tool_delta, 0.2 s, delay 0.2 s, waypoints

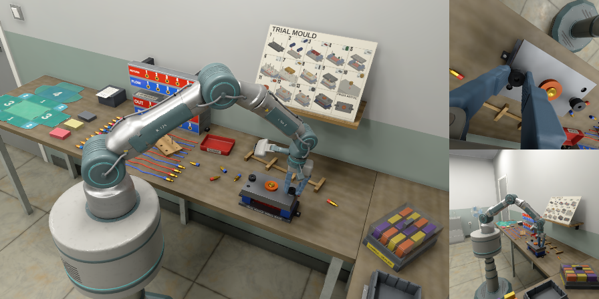R 263 942 1011, -8 100 3, -97 -8 24, 27. Camera 1059, 1 60 80, 100 -2 0

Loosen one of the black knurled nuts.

R511495498499510390491
